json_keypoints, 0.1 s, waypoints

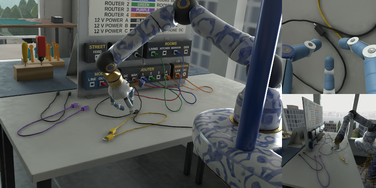R 492 249 848, 29 -51 -81, -43 69 -58, 32, tips 0 -23 147, 22 14 148, -20 12 147. Base. Camera -623 747 1315, 85 -42 -32, -42 -90 7
{"arm": {"points": [456.6, 310.2, 945.3, 503.0, 231.5, 863.2, 480.5, 267.5, 832.6], "thumb": [0.0, -22.7, 146.6], "index": [22.4, 13.6, 147.7], "middle": [-20.0, 12.2, 147.1]}, "base": [0.0, 0.0, 0.000]}

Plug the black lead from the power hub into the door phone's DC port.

{"arm": {"points": [458.4, 307.5, 943.7, 502.1, 223.5, 865.9, 483.0, 257.8, 834.4], "thumb": [0.0, -23.1, 146.6], "index": [19.7, 11.5, 147.1], "middle": [-19.9, 12.1, 147.1]}, "base": [0.0, -0.4, 0.000]}
